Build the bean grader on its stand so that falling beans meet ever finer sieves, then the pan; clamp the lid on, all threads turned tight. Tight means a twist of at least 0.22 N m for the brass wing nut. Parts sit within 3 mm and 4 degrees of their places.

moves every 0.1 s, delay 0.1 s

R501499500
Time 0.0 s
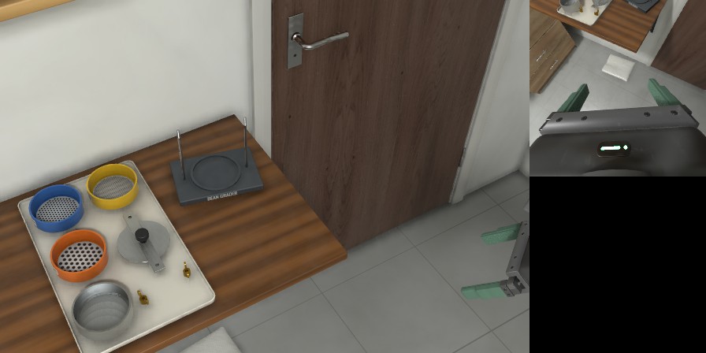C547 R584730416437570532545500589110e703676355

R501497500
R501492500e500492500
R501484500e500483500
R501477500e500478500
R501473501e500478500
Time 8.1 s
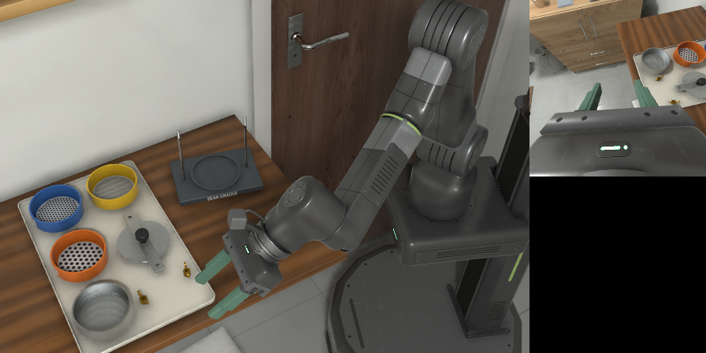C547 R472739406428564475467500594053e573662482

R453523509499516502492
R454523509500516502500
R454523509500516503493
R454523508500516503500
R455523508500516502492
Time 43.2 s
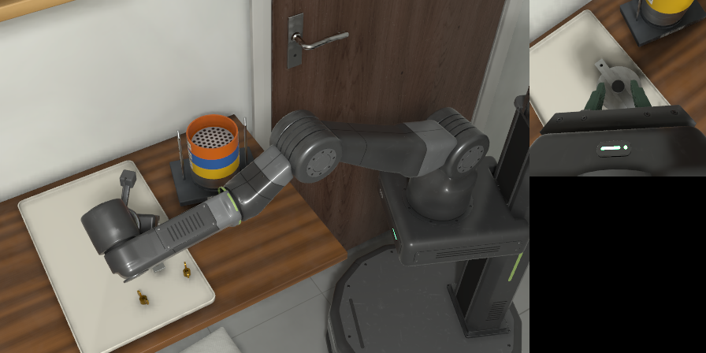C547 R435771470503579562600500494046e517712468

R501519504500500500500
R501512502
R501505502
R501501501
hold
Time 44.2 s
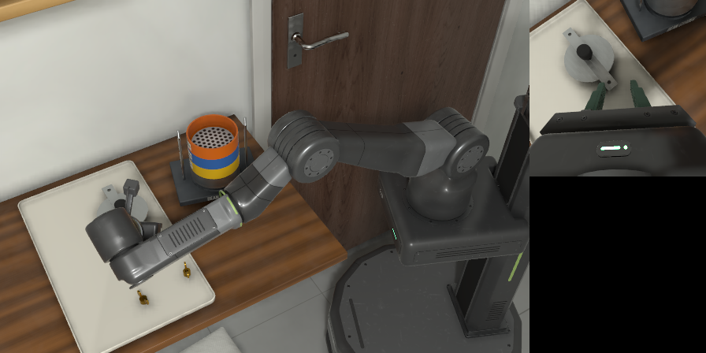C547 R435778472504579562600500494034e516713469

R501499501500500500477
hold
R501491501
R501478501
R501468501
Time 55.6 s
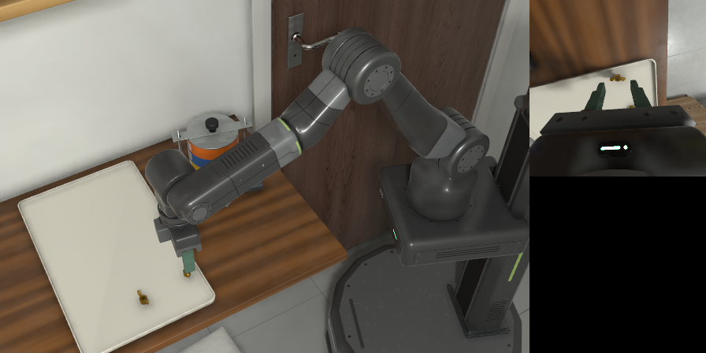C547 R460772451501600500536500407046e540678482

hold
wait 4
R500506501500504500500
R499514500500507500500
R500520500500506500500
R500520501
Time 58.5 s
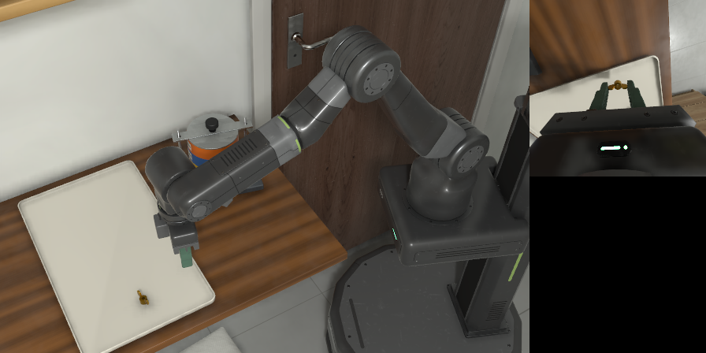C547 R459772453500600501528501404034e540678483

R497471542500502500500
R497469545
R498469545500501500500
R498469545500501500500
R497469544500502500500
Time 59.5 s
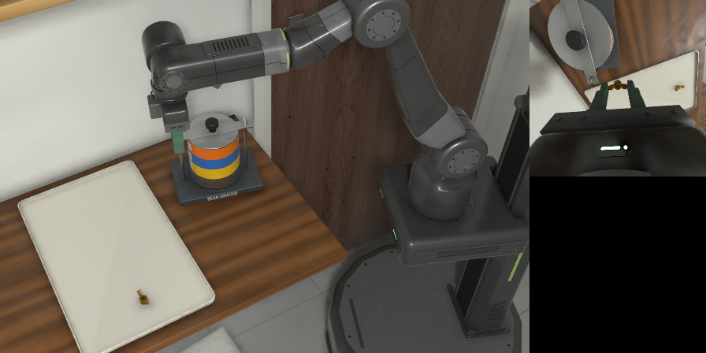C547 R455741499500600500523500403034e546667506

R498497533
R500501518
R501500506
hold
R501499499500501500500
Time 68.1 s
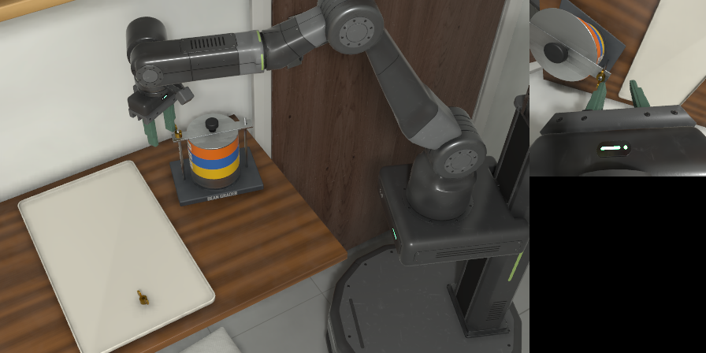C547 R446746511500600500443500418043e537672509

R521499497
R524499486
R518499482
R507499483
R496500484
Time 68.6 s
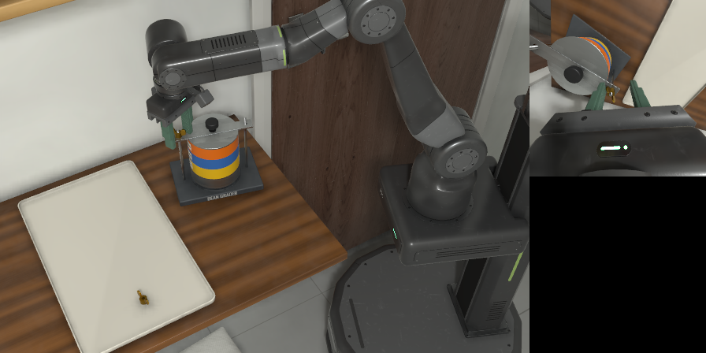C547 R454745507500600500443500418044e545667509

R489500486
R484500493
R482500503
R483500512
R485499516
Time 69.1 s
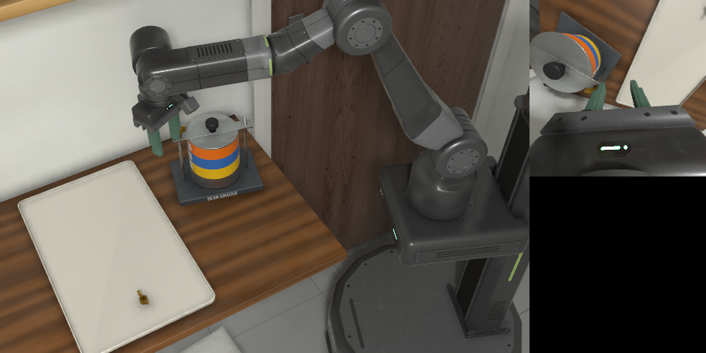C547 R448746503500600500443501418044e539671506

R494499518
R505499517
R512499514
R514499509
R520499499
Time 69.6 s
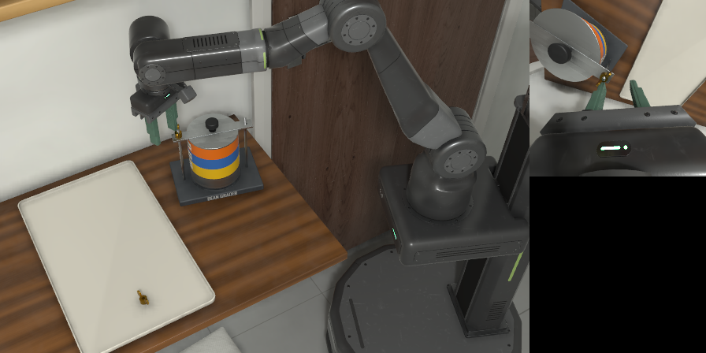C547 R447746512500600500443500418044e538672509

R524499488
R519499483
R509499486
R500502504
R497503521
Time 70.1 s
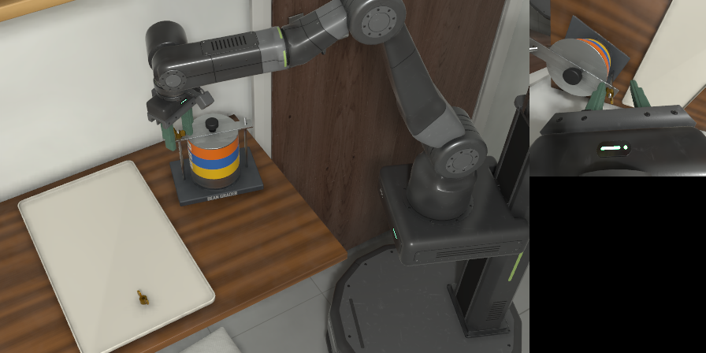C547 R454746507500600501443500418044e545667508

R497501519
hold
R501499500
hold
R501498500
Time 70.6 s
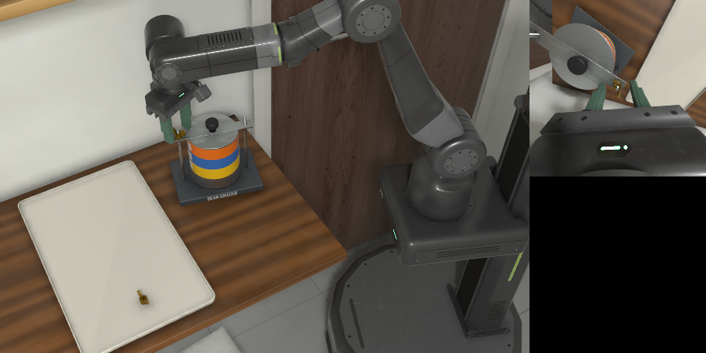C547 R453746513500600500443500418044e544668511

R501486499
R500474494500498500500
R497478478500490500500
R494491460500481500500
R492505452500477500500
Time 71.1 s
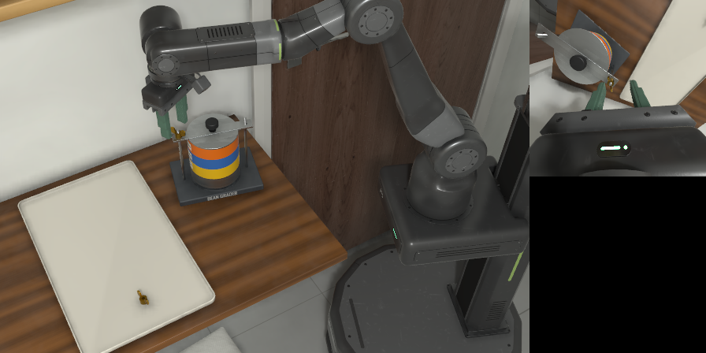C547 R452739506500600500452500412044e544667509

R492513451500477500500
R492518453499477500500
R493521454499476500500
R493523455500476500500
R493523455500477500500
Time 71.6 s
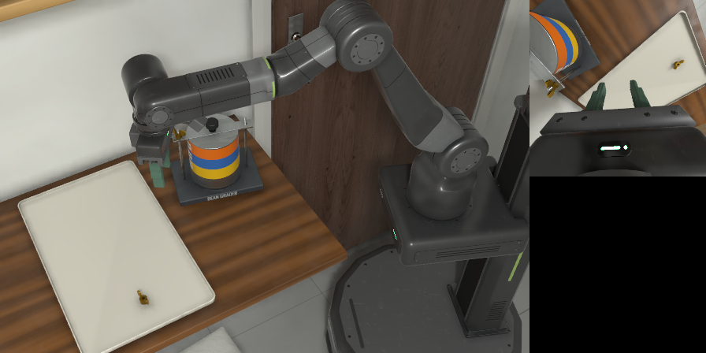C547 R448747480500600500495500400044e538673498

R492523455499477501500
R492523455499477501500
R493523455500477500500
R493524455500477500500
R493524456499477500500
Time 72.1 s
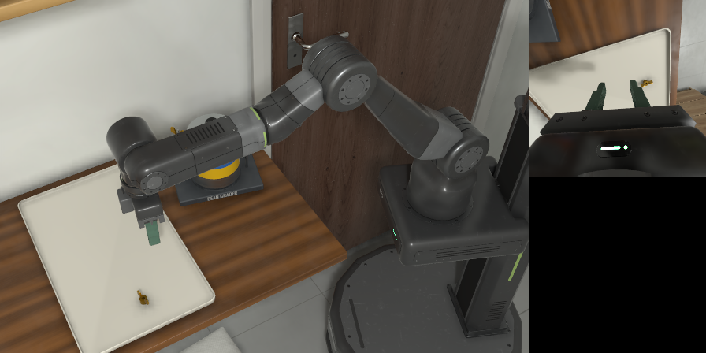C547 R443761455500600501538500407044e531684484

R493522457499478500500
R494519462500481500500
R495515470500484501500
R498508485499491501500
R500502496
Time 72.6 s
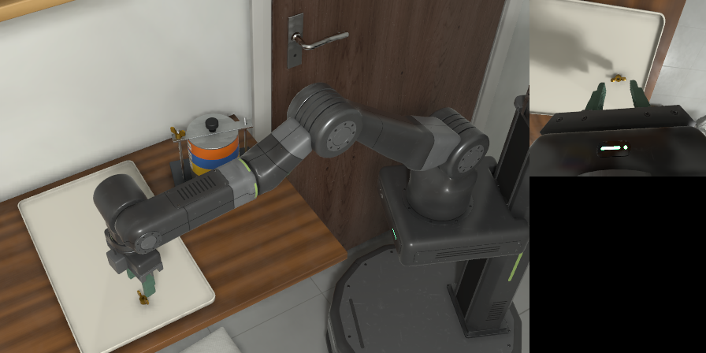C547 R440771436500600501567500425044e525699471

hold
hold
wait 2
R501498502
hold
R500499502
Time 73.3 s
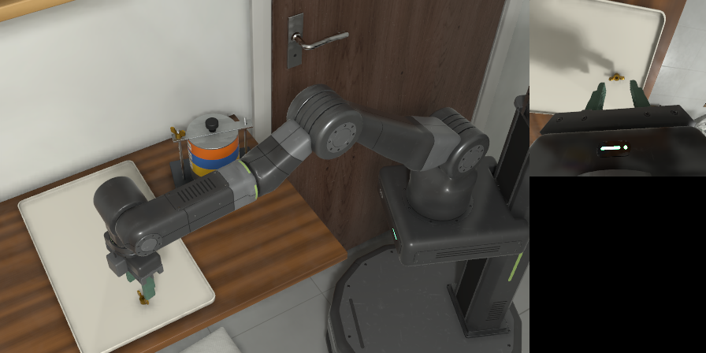C547 R440772434500600500568500427044e525699470

hold
hold
hold
R500508501
R500518501
R500521501
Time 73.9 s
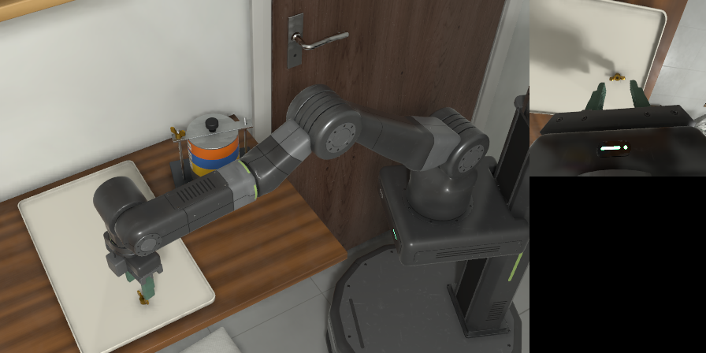C547 R440773435500600500568500427044e524700470

R500518501
R500512501
R501506501
R501501501
hold
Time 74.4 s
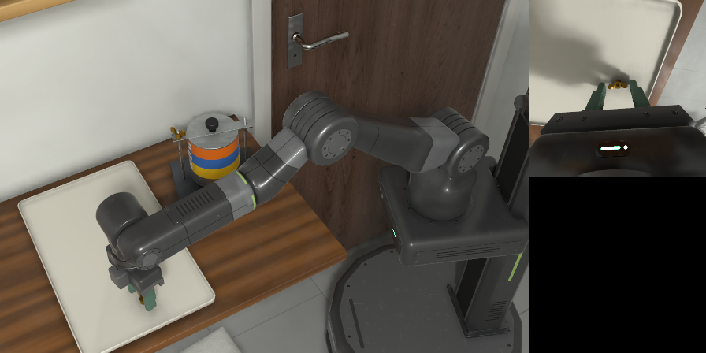C547 R439782435500600500568500427044e523702470

R501499501500500500460
R501499501500500500460
R501499501500500500460
hold
R501499501500500500464
hold
R501497501
R501490501
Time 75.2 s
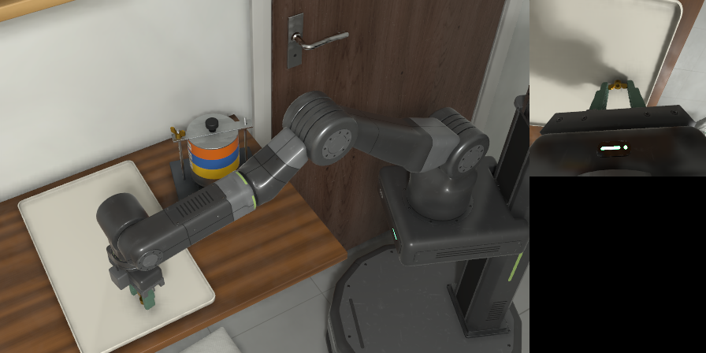C547 R439782435500600500568500427034e523702470

R501482501
R501478501
R501480501
R500487501
hold
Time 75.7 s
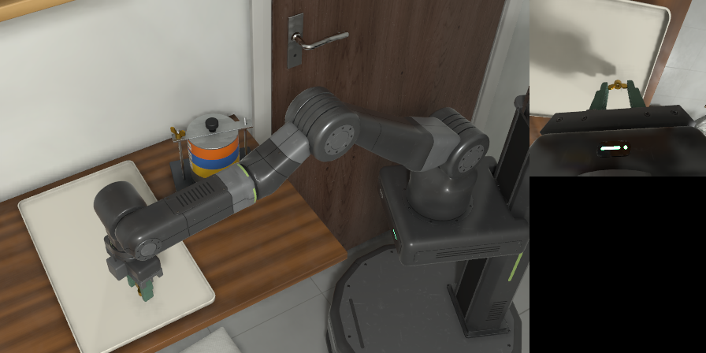C547 R440774435500600500568500427034e524700470

R501499501
hold
hold
hold
R508494513500494500500
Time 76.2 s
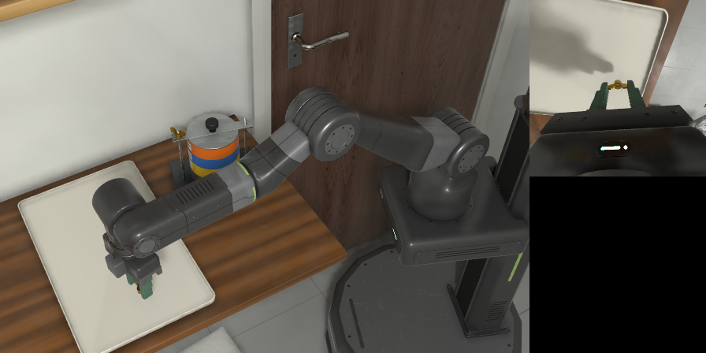C547 R439773435500600500568500427034e524700470

R515487526500487500500
R521481537499481500500
R524480541500478500500
R525479544500477500500
R525479543501476500500
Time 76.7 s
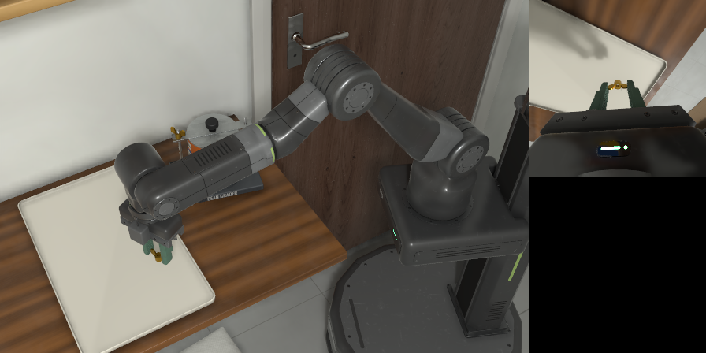C547 R448765451500600500587500450034e532685480

R525479544501476500500
R525479543500476499500
R525479544500477499500
R525480544500477500500
R526479543500476500500
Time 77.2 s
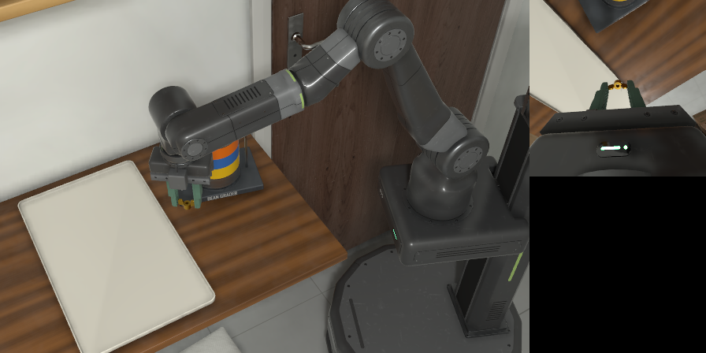C547 R461754475500600500600500493034e546669494

R526479543501476500500
R525479543501476500500
R525480543500476500500
R525480543500476500500
R525481544501476500500
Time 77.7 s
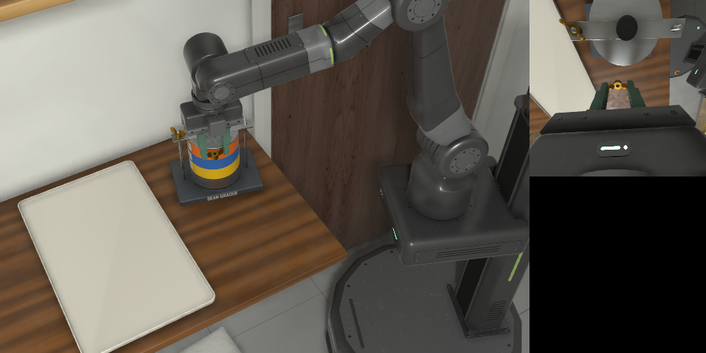C547 R473745496500600500594501533034e561659507

R526482544501476499500
R525486543500477499500
R522493537500480500500
R517499529501485500500
R510501516501492500500
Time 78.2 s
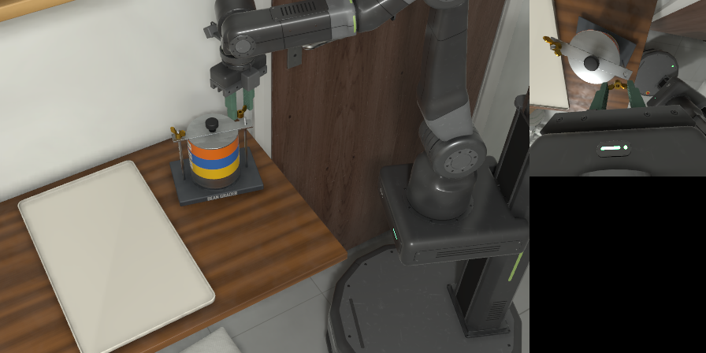C547 R487737520500600500570500571034e575654516

R504501505500497500500
hold
hold
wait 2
R500500499
hold
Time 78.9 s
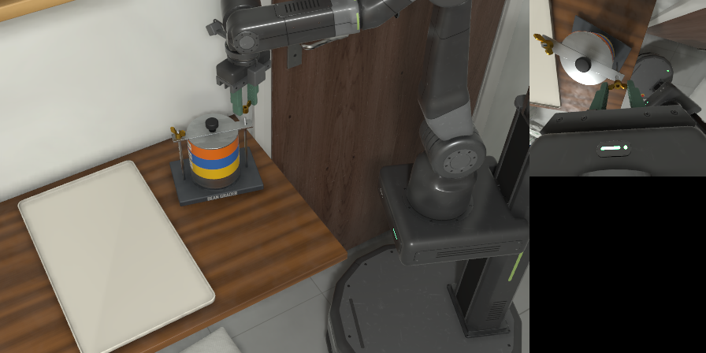C547 R488738523500600500567500575034e577654517

hold
R501499499
hold
hold
R501501500
R501503500
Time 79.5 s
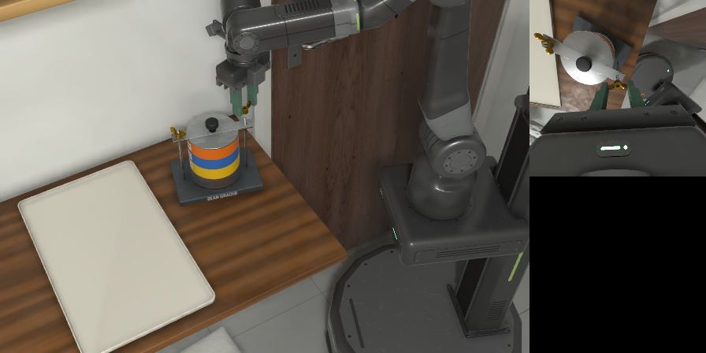C547 R488738523500600500567500575034e577654517

R500504500
R500505500
R501505500
R501504500
R501504500
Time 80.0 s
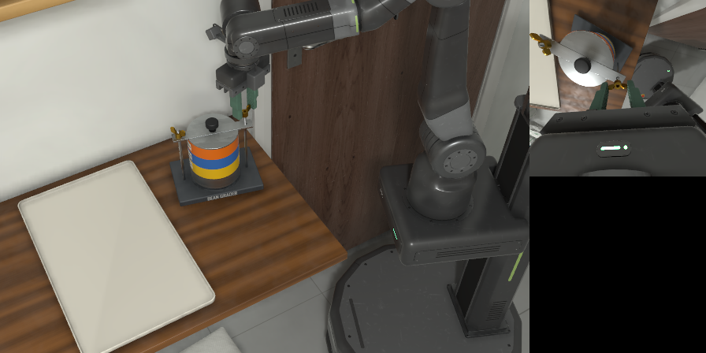C547 R488740523500600500567500575034e576654517

R501505500
R501504500
R501504500
R501504500
R501504500
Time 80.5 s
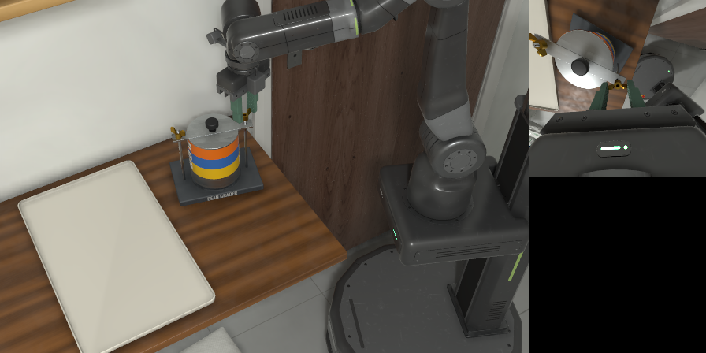C547 R488743523500600500567500575034e575654517

R501504500
R501504500
R500503500
hold
R501501500
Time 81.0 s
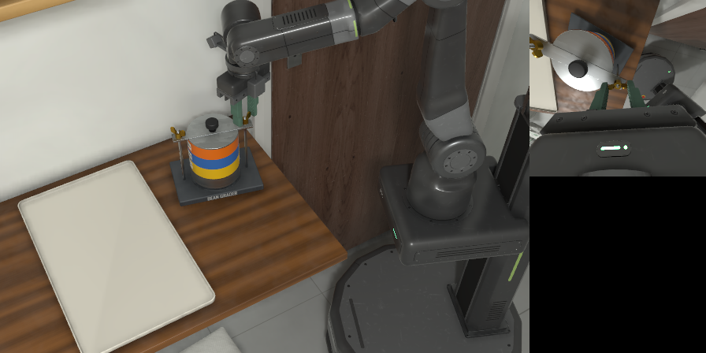C547 R488745523500600500567500575034e575654517

hold
hold
R501501500500523500500
R501501500500546500500
R501501500500555500500
R501502500500552500510
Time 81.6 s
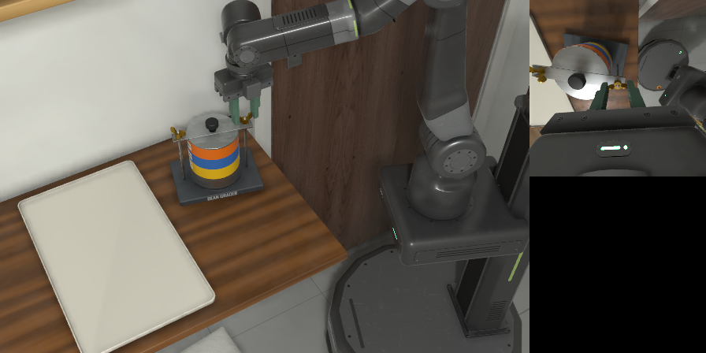C547 R488745523500600500587500549034e575654517

R501502500500533500500
hold
R501501500500503499500
hold
R501501500500500500500
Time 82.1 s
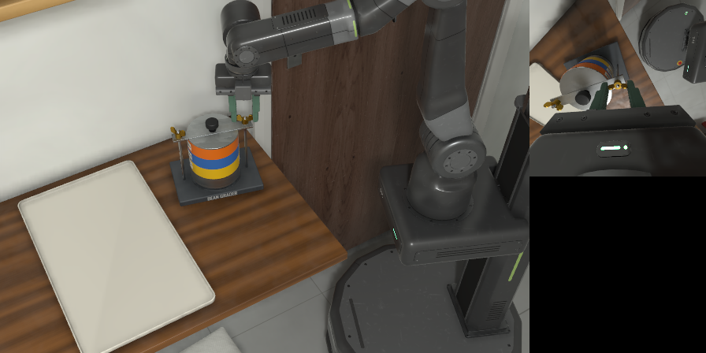C547 R488745523500600500600500501034e574654517

hold
R501501500
R501500502
R503499509
R504498516
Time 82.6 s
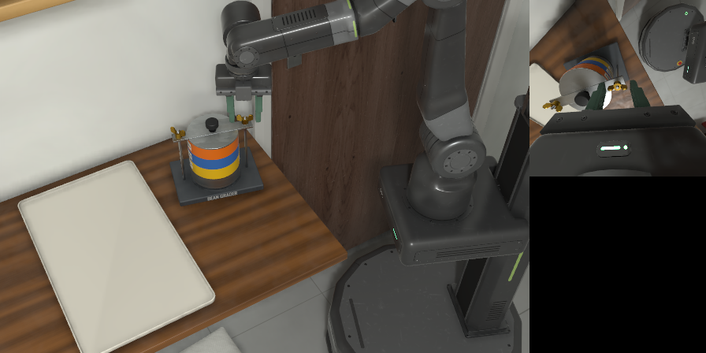C547 R488745523500600500600500501044e574654517

R503498513
hold
hold
hold
R512499501
R523499502
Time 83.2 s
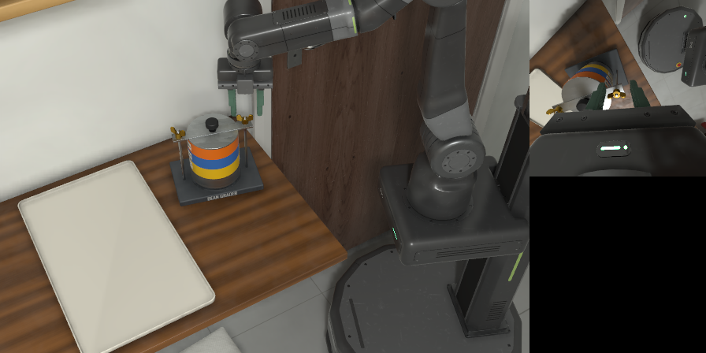C547 R489745527500600500600500501044e575654518

R525499500
R519500495
R511500485
R504499478
R499500477
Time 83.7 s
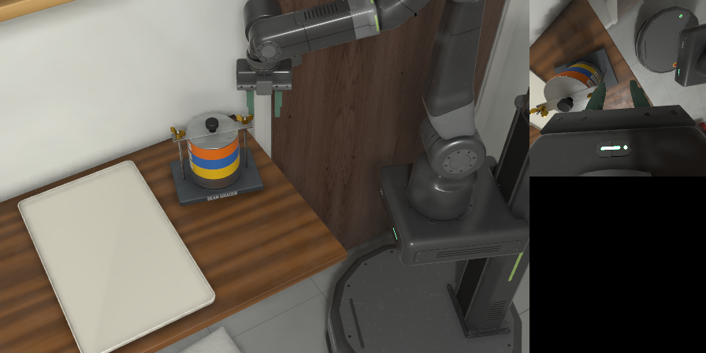C547 R498745525500600500600500501044e584652518

R495500481
R487500490
R482500498
R483500505
R488500511
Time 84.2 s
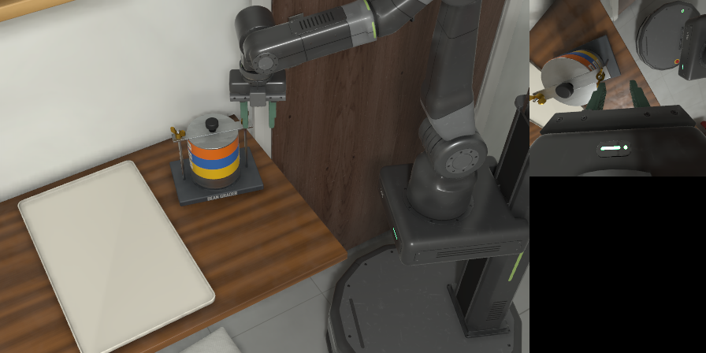C547 R495745518500600500600500501043e580653516

R495500520
R501500526
R508500522
R514499511
R517499502
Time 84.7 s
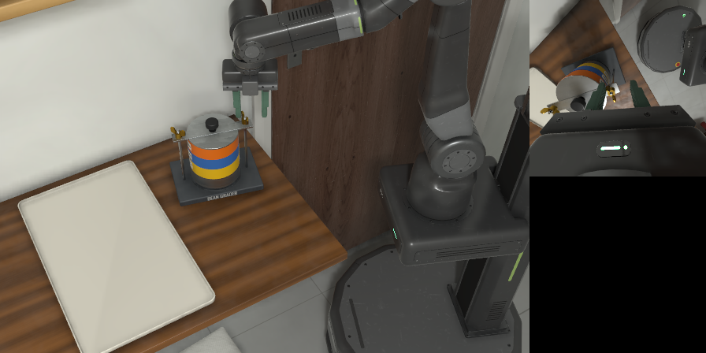C547 R492745527500600500600500501044e578654518

R518499497
R514500487
R508499479
R501500477
R496500480
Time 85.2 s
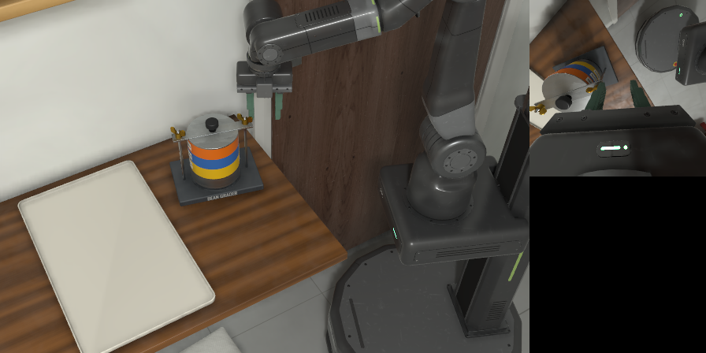C547 R498745523500600500600500501044e584652518

R488500487
R483500496
R483500503
R487500509
R494499520
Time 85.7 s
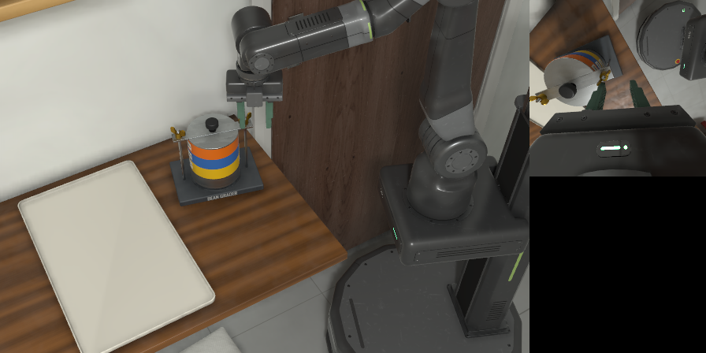C547 R493745518500600500600500501043e579653516

R500499527
R506500523
R512500513
R517499503
R519499497
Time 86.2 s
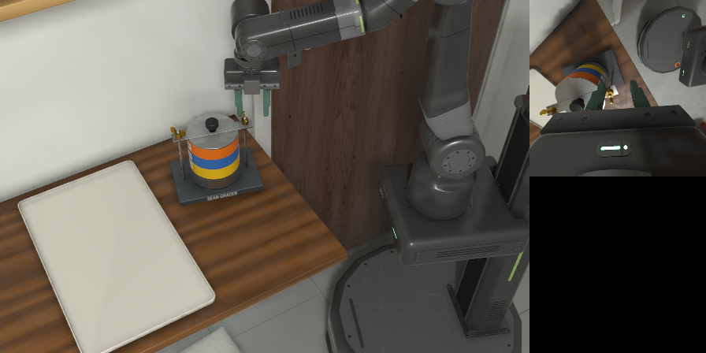C547 R493745528500600500600500501044e579653518

R515500489
R509500481
R502500477
R497499478
R489499486
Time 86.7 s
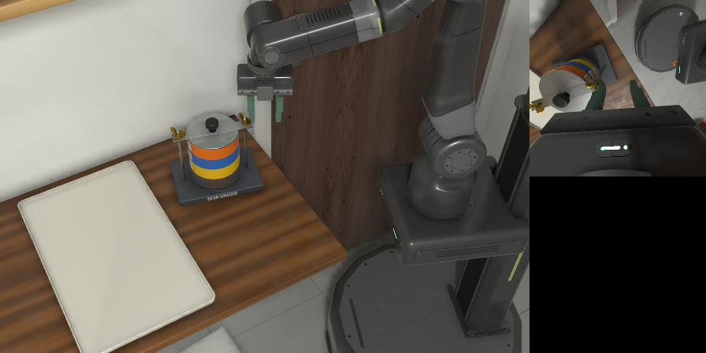C547 R498745522500600500600500501044e584652517

R483500494
R483501501
R487501507
R493500519
R499499527
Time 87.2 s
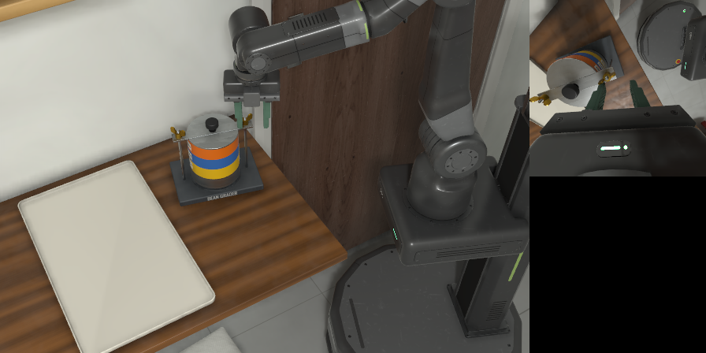C547 R491745519500600500600500501044e578654516

R505499524
R511500514
R516500505
R519499499
R516499491
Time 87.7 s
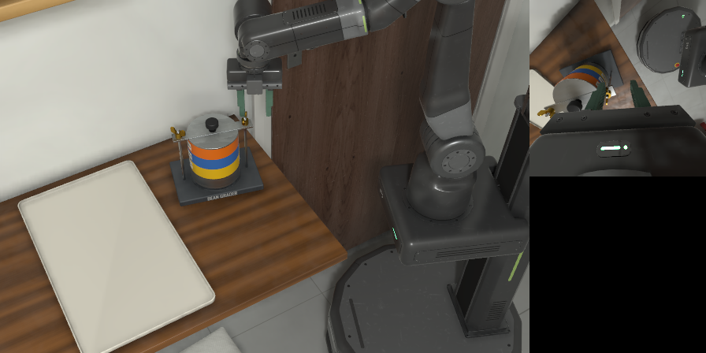C547 R493746528500600500600500501045e580653518

R510499483
R503500478
R498500477
R490500483
R484500493
